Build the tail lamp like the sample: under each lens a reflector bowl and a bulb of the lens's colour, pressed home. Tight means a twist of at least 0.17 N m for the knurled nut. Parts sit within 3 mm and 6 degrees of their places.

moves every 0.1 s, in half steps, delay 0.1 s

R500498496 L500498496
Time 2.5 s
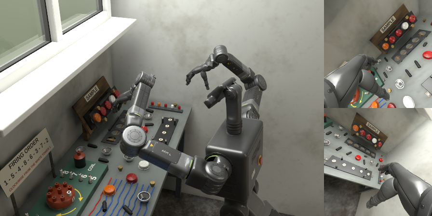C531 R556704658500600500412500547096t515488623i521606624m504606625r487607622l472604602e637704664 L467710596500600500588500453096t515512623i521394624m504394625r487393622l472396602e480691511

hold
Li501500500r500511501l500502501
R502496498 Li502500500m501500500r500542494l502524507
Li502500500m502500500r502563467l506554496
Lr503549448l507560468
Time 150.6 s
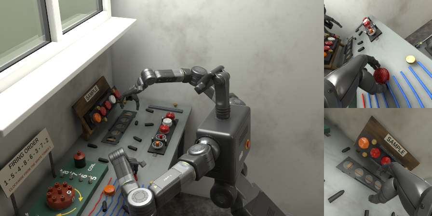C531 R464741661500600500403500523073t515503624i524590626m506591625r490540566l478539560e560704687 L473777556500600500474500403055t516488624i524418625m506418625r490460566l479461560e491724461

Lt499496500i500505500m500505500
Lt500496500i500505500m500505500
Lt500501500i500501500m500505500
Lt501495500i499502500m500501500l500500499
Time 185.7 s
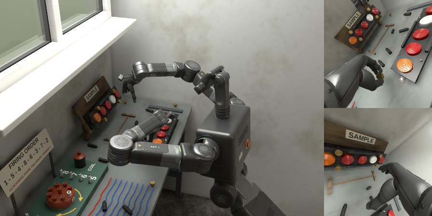C531 R463724661500600500447500585096t515485621i521609623m504609624r488609620l472607601e547690674 L491757603499600500570501429016t515471624i524441625m506439625r490457556l478458551e467704517

L586498573e522492625
L580496566e529494613
Rl499503498 L574498558e531498599
L553504542e526500569
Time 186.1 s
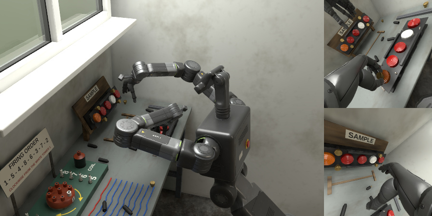C531 R463724661500600500447500585096t515485621i521609623m504609624r488609620l473605602e547690674 L508757618500600500571500429016t515471624i524441625m506439625r490457556l478458551e471702542

L525512521
L506514504500500498500
hold
hold
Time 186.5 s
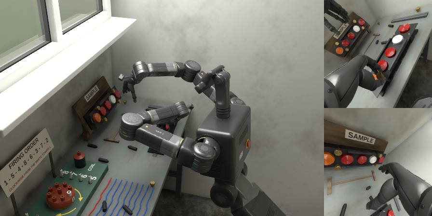C531 R464724661500600500447500585096t515485621i521609623m504609624r488609620l472606601e547690674 L515759624500600500571500429016t515471624i524441625m506439625r490457556l478458551e475702552

L502498498
hold
hold
L500502498500500502500
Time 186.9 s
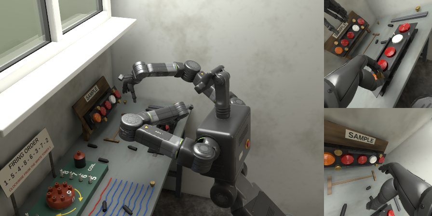C531 R463724661500600500447500585096t515485621i521609623m504609624r488609620l472606601e547690674 L515760623501600500570500429016t515471624i524441625m506439625r490457556l478458551e474703552

L500508498
L500510498
L502510496
L502510496
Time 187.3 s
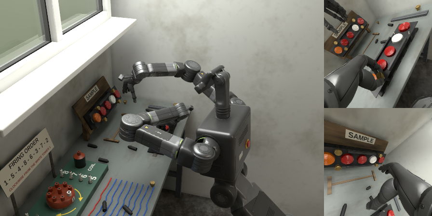C531 R463724661500600500447500585096t515485621i521609623m504609624r488609620l472606601e547690674 L515761623500600500570500429016t515471624i524441625m506439625r490457556l478458551e475704552

L502510498
L500510498
Rl500501499 L500508498500520500500
L500504498500560500500
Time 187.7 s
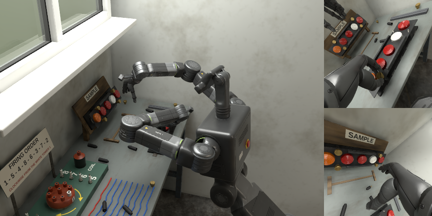C531 R464724661500600500447500585096t515485621i521609623m504609624r488609620l472607601e547690674 L515764623500600500570500429016t515471624i524441625m506439625r490457556l478458551e474705553

L500502498500592500500e468506417
Rl499503498 L500500498500608500500
L500500498500592500500e484496437
L500500500502550500500
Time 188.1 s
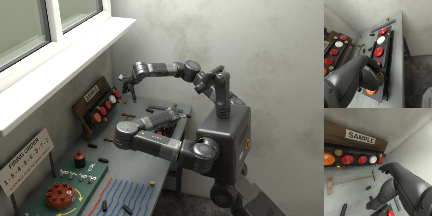C531 R463724661500600500447500585096t515485621i521609623m504609624r488609620l473605602e547690674 L515764623499600499524499403015t516471624i524441625m506440624r490457556l478458551e470706540

L500500500502516500500i498509497m500503499
hold
hold
L501496482504498500500t500488497i498507498
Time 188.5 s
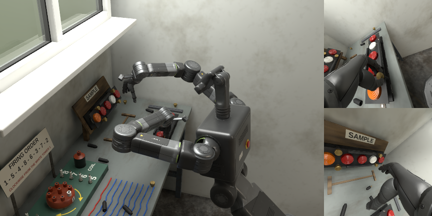C531 R464724661500600500447500585096t515485621i521609623m504609624r488609620l472606601e547690674 L515764623499600500502500400016t516471624i524441625m506440624r490457556l478458551e469705536

L505494468508496500500t500495499i499503499m500501500e493502466
L525494471508496500500t500502500i500501499m500501499e496500484
L544496485504496500500t500506501i499504499m500504498e503498518
L540498517500496498500t500507501i499503499m500507497e509500544
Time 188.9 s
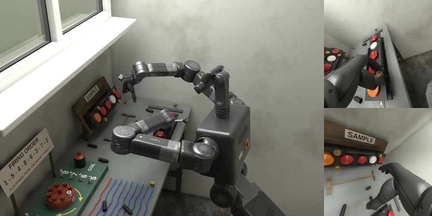C531 R463724662500600500447500585096t515485621i521609623m504609624r488609620l472606601e547690674 L516763621499600505504505400019t516467624i525436627m506431627r490457556l478458551e468706532

L511500542498496500500t500505500i500498500m500508497
L455500537498494500500t500504500i500496500m500500499r500500501
L418498510500494500500t500501500i500494500m500497500r500503503l500501504
L431498468t498499500r500502506l500501503
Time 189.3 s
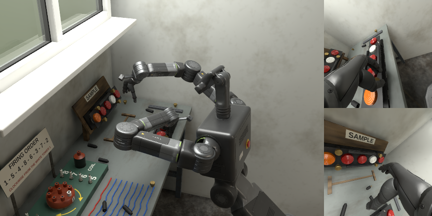C531 R464724661500600500447500585096t515485621i521609623m504609624r488609620l472606601e547690674 L518764626499600504507504400023t517475624i524438625m506436625r490457556l478458551e470706539

L450498448502490506500t494498500i497496500
L501500464502486506500t496498500l500500502e498492488
Rl500501499 L562500494500490500500t499499500i495505499r500500502e510488552
L569500530498494500500i497509498
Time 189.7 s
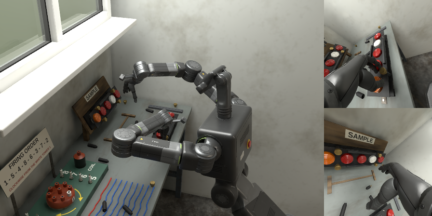C531 R464724661500600500447500585096t515485621i521609623m504609624r488609620l472607601e547690673 L512763620499600505510505401030t515474624i526425626m506434625r490459562l478460555e468706529

L537498547498496500500t501500500i497508498m501502500
Rl499503498 L467496531500494502500i500501500l501501501
L422498500r500500501l501500501
L431500460502494500500t498499500r500500502l500500502
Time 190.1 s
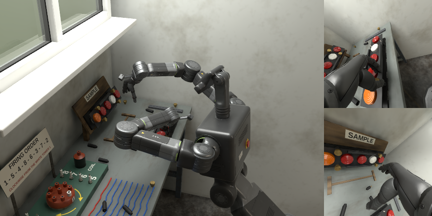C531 R464724661500600500447500585096t515485621i521609623m504609624r488609620l472605602e547690674 L518763627499600504514504401026t517475625i523434625m506433625r490460563l478460556e470706540

L470500443t490496499
L543500463500496500500t494495499e502496504
L586498501500496500500t498499500r500500501l501501501e514490564
L579498536500496500500
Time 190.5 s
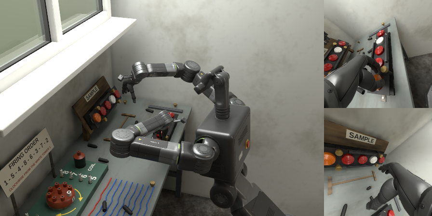C531 R463724661501600500447500585096t515485621i521609623m504609624r488609620l472606601e547690674 L511764619499600505518505402028t515474624i523430626m506433625r490460565l478460558e468707531

L533500551t501500500i500507499
L459496531500496500500i500501500
L416498494500496498500
L431500456500494500500
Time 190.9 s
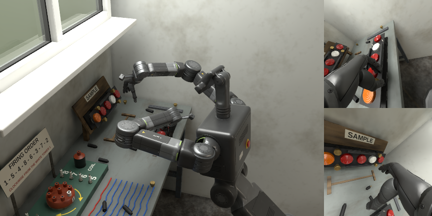C531 R464724662500600500447500585096t515485621i521609623m504609624r488609620l472606601e548690674 L518763627499600504520504402026t516474625i524434625m506433625r490460566l479461559e470706542

L474500441500494502500t490496500
L547500467500496500500t494495499l500500501e504494512
L586498507500496500500t498499500e518492573
L575498542500498500500e521496587
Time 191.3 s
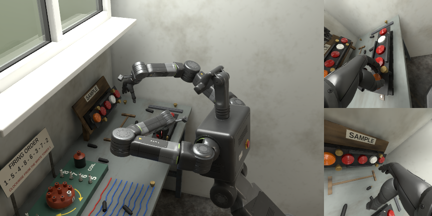C531 R463724661500600500447500585096t515485621i521609623m504609624r488609620l472606601e547690674 L511764619499600504525505403028t516474625i523429626m506433625r490460566l479461559e468706533

L527498551500498500500i500507499e516502557
L455498527500494500500i500501500e498502492
Rl500501499 L416500488
L435500452500494500500i500499500
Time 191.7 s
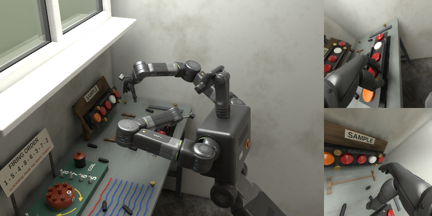C531 R464724662500600500447500585096t515485621i521609623m504609624r488609620l472607601e547690674 L518764627498600504527504404026t516474625i524434625m506433625r490460566l479461560e471706543

L480500441t490496499
Rl499503498 L551500471500496500500t495496499
L586498513500496500500t499499500e520494577
L571498546500496500500
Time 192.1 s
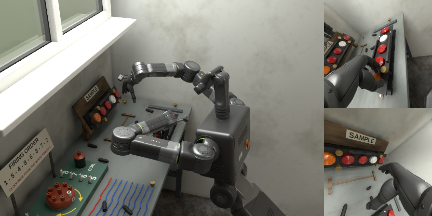C531 R463724661500600500447500585096t515485621i521609623m504609624r488609620l472605602e547690674 L512764619498600504532505405028t515474624i523429626m506433625r490460566l479461560e468706534

L522500553i500506499
L453498523500496500500
L417498482500496498500i500499500
L435500450500494500500
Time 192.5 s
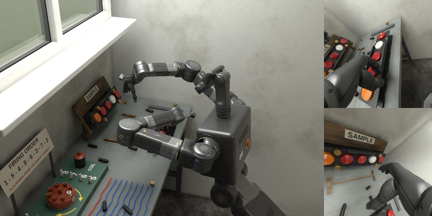C531 R464724662500600500447500585096t515485621i521609623m504609624r488609620l472606601e548690674 L518764627498600504533504406024t515474625i524436625m506434625r490460566l479461560e471706545

L482502441500494502500t490495499m500499500e489492452
L553500476500496500500t496496499
L586496517500494502500t499499499
L567498550500496500500
